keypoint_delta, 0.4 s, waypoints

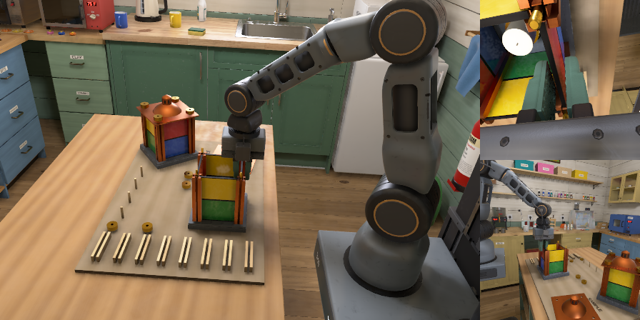R 29 500 777, 0 100 0, 100 0 -4, 14. Base. Camera 649, 3 52 86, 100 -5 0

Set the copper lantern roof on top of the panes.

R498456535466500492533501511 B500500500
